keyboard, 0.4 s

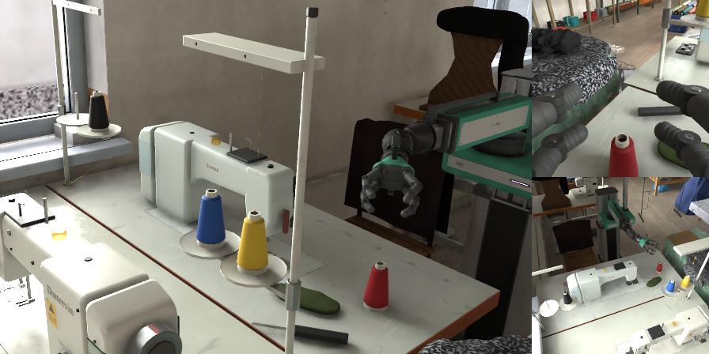R 281 522 1209, -23 22 -95, -97 0 24, 55, tips 18 -36 147, 18 35 147, -18 36 147, -18 -35 146. Camera 735, 2 37 93, 100 -4 0

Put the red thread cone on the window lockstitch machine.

> f40
